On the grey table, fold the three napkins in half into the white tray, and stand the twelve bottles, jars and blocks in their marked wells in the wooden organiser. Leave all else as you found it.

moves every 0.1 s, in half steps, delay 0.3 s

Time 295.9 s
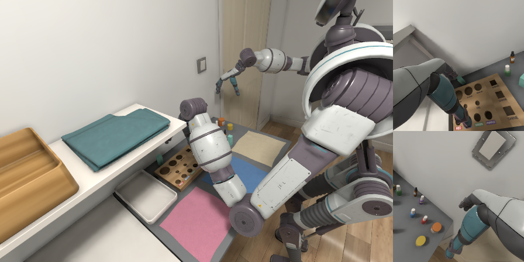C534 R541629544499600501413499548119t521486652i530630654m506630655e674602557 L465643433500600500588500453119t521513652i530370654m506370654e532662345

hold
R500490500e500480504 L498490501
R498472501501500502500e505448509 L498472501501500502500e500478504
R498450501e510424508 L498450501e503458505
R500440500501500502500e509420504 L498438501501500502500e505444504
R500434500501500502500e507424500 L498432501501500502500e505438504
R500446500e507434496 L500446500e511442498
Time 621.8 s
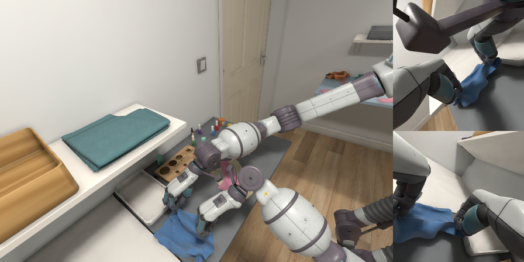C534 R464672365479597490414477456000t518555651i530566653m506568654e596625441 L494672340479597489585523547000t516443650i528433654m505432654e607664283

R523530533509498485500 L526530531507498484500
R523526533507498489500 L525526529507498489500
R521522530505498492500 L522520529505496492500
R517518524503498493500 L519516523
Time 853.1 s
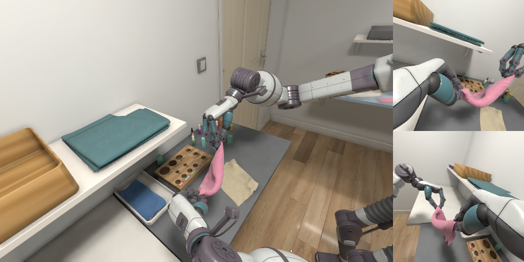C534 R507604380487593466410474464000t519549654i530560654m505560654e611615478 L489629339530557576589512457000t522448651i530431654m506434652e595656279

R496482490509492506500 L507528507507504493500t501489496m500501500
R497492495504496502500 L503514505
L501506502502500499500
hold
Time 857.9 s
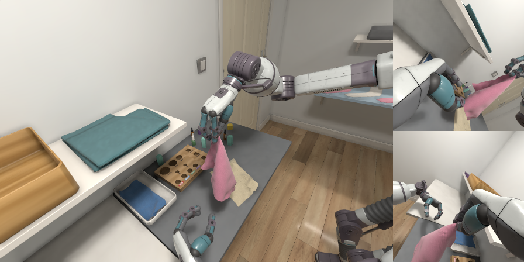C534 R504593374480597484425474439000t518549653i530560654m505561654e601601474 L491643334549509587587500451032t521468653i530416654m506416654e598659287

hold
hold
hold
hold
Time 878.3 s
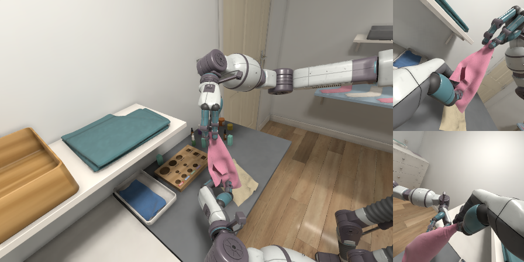C534 R502590373490593466475464410000t517549653i530559654m505562655e597593473 L512634357551532580583506444000t522448651i529431653m506432653e609662274

R479514508490522506500 L502488487485480518500
R480516505489522505500 L502490487485480518500
R479518504490522504500 L502490487487482517500
R480516503491522505500 L500492488487482517500
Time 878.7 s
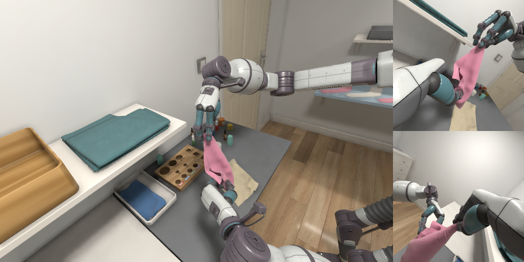C534 R497592375481590461463456418000t517549653i530559654m505562655e601598477 L512632354535547581588512455000t522448651i529431653m506432653e614663269

R480516503490520506500 L498494489485480518500
R483520503490518506500 L499496491484480517500
R485518502491516508500 L500494493483480515500
R486518500493514507500 L499494491485478514500
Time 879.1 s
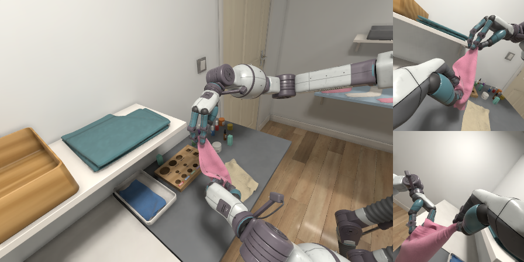C534 R492596375472586458452450428000t518549653i530559654m505562655e605603479 L511630352516558580592520466000t522448651i529431653m506432653e619664266

R486522497493510507500 L499496491485478514500
R487522494492510510500 L497496492484478512500
R487524494492510510500 L496496490482478513500e514510515
R487524494492510510500 L496496490482478513500
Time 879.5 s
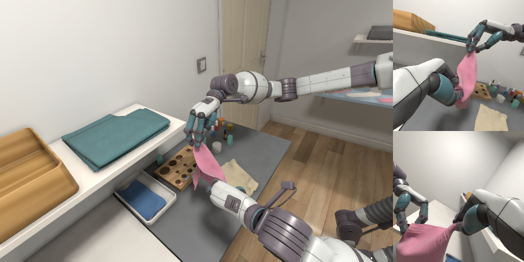C534 R489599376464582456447443437000t518548654i530559654m505561655e608608479 L510630349498568573594527478000t522448651i529431653m506432653e623665265

R487526494491510508500 L497498492482478513500
R489528493491510508500e514528492 L496498493484478512500
R486528492494510509500e512530488 L495498491484478512500
R486528492494510509500e511534484 L495496491482478513500
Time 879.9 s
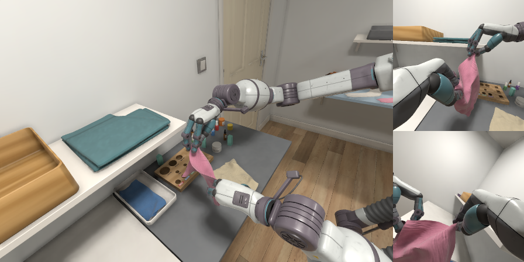C534 R485604374455577454447436444000t518548654i530559654m505561655e610615477 L509629347480575563594534490000t522448651i529431653m506432653e626667268

R486530492493510507500 L495500491482478513500
R484526493491512508500 L493498493483480515500
R483524492492512510500 L493500493482478513500
R484524489492510510500 L493500493484478512500
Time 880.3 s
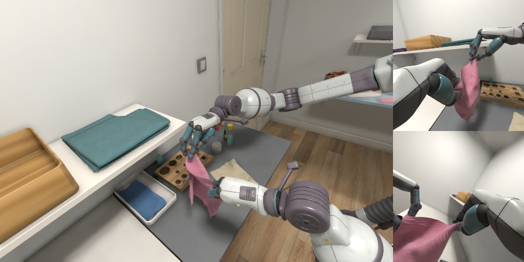C534 R482610373448572453447430452000t518548654i530559654m505561654e613622474 L507629344464580548591542500000t522448651i529431653m506432653e628670274

R482522490494510509500 L493500493484478512500
R480524491494508509500 L491502494484478512500
R480524494495508508500 L490502492484476512500
R478524495495506508500 L489502493483476511500
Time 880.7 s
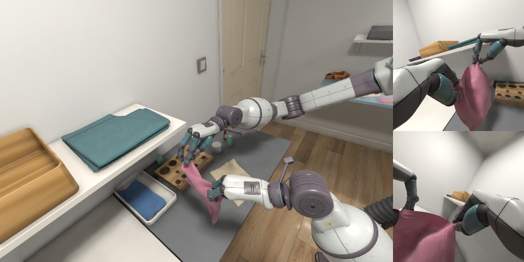C534 R478614371440565453448424460000t518548654i530559654m505561654e615630467 L505628341450580532586550509000t522448651i529431653m506432653e631673281

R479526492495506508500 L488502496483476511500e500504526
R476524491495506508500 L485502495485474509500e489498505
R475524490495506508500 L484504493486474511500e488498507
R473524491495506508500 L484504493485476509500e485498507
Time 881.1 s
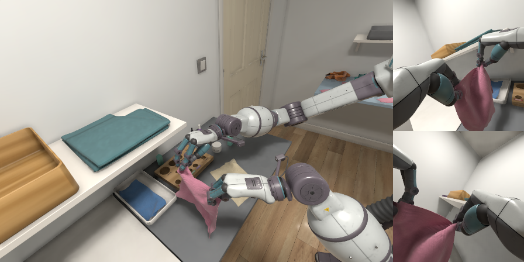C534 R474619369435560454451420465000t518548654i530559654m505560654e615635461 L502629339440579513580558516000t522448650i529431653m506432653e632675289

R473524491495506508500 L482504494483476511500e478494499
R470518490495506508500 L480502494483476511500e479494508
R469518491495506508500 L477504493485476509500e483498522
R465514489495506508500 L477502493486476511500e474494511
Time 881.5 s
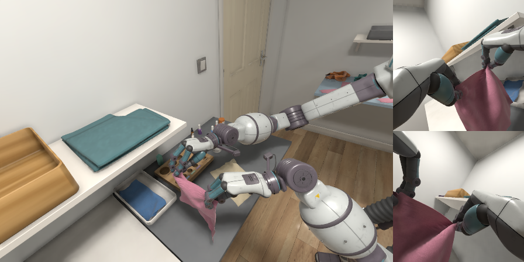C534 R468624367430555455454417470000t518548654i530559654m505560654e614637456 L499629337433574493571566523000t522448650i529431653m506432652e629674290

R462512488495506508500 L476504491486478511500e463488493
R458508486497506507500 L471504487487482510500e466488490
R453506482498504504500 L466502486490486511500e476490499
R450504484499504503500 L463502485495490510500
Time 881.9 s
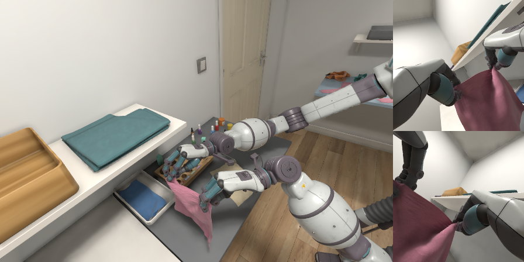C534 R461627365425550456457413475000t518548654i530559654m505560654e610636451 L494629334431567473561574527000t522448650i529431653m506432652e623672291

R453502484499502503500 L464502487496492509500
R462504488499502503500 L472502489495494508500
R471500492 L479500492497496507500
R485502495
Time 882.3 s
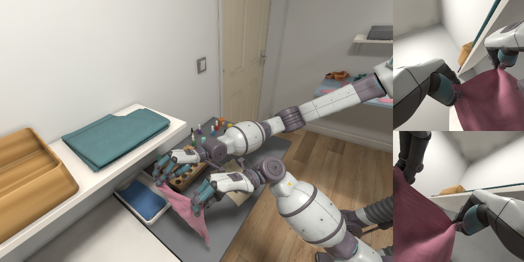C534 R451628361423546457459411477000t518548654i530559654m505560654e601629446 L487629331429560463553580528000t522448650i529431653m506432652e618671292

R493498500
L503498501500500500500
hold
L500500500
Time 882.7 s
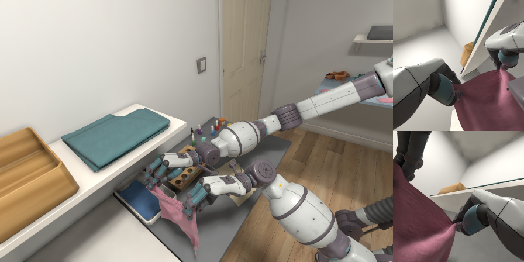C534 R446628360422545457460411478000t518548654i530559654m505560654e598625444 L483629329428556460549583528000t522448650i529431653m506432652e617670292

hold
hold
hold
hold
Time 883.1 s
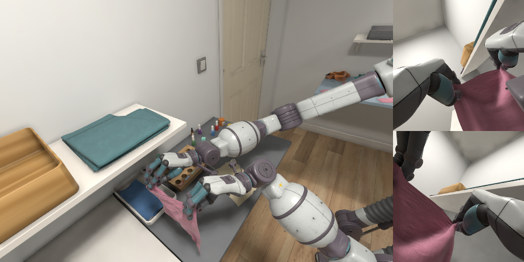C534 R446628360422545457460411478000t518548654i530559654m505560654e598625444 L483629330428556459549583528000t522448650i529431653m506432652e617670292

hold
hold
hold
hold
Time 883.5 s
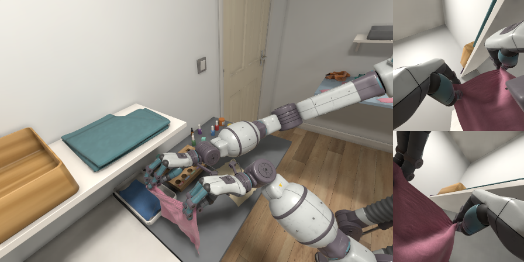C534 R446628360422545457460411478000t518548654i530559654m505560654e598625443 L483629330428556459549583528000t522448650i529431653m506432652e617670292

hold
hold
hold
hold
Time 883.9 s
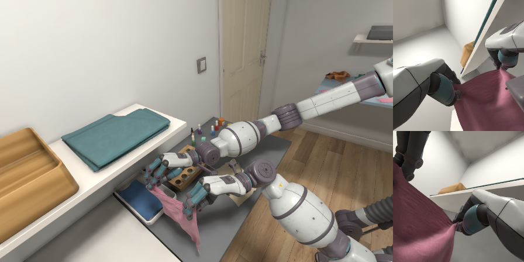C534 R446629360422545457460411478000t518548654i530559654m505560654e598625443 L483629330428556459549583528000t522448650i529431653m506432652e617670292

hold
hold
hold
hold
